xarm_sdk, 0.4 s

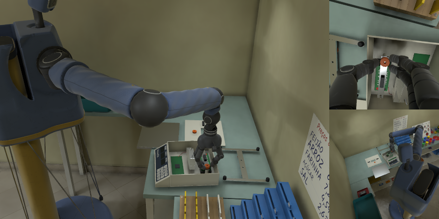R 627 -600 89, 0 0 -100, -93 37 0, 24, tips 0 -24 176, 15 22 178, -15 23 178. Base. Camera -79 -1553 1048, 39 78 -49, 89 -45 -1
arm.set_servo_cartesian([626.5, -600.1, 88.6, 179.9, 0.1, -111.9])
arm.set_gripper_position(134)
arm.move_thumb(0.0, -23.7, 176.2)
arm.move_index(15.2, 22.4, 177.9)
arm.move_middle(-15.2, 23.2, 178.3)
base.move(0.0, 0.0, 0.0)

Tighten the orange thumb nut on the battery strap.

arm.set_servo_cartesian([627.6, -598.9, 89.9, 180.4, 0.1, -66.0])
arm.set_gripper_position(135)
arm.move_thumb(0.0, -24.1, 176.3)
arm.move_index(15.2, 22.1, 177.8)
arm.move_middle(-15.2, 23.0, 178.4)
